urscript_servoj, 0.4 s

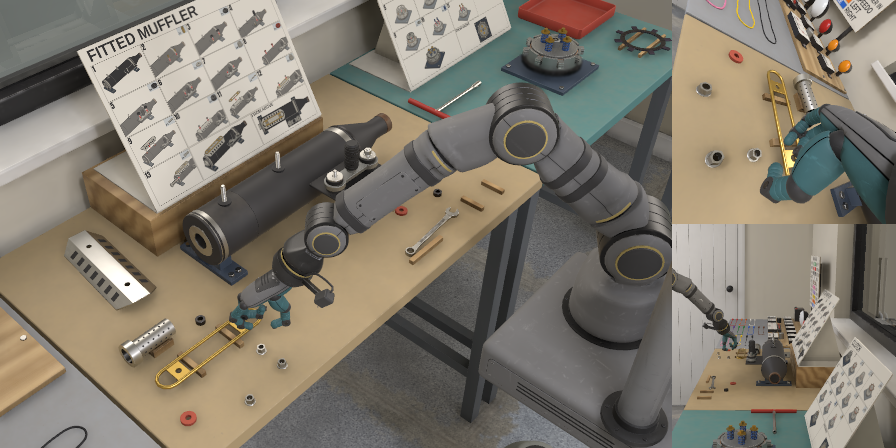R joints -34 39 9 93 -1 12 -7, 458 377 860, -1 0 -100, 68 74 -1, 16, tips 14 20 91, 14 59 92, 6 37 62. Torso joints 524. Base. Camera -209 931 1828, 51 -55 -66, -74 -68 0
servoj([-0.5865, 0.6789, 0.1584, 1.6191, -0.0234, 0.2151, -0.1274])
rq_move(205)
set_thumb([0.014, 0.020, 0.091])
set_index([0.014, 0.059, 0.092])
set_middle([0.006, 0.037, 0.062])
set_torso([0.524])
set_base([0.000, 0.000, 0.0000])

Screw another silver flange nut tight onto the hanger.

servoj([-0.5861, 0.7123, 0.1820, 1.5897, -0.0323, 0.2090, -0.1485])
set_base([0.000, 0.000, -0.0002])
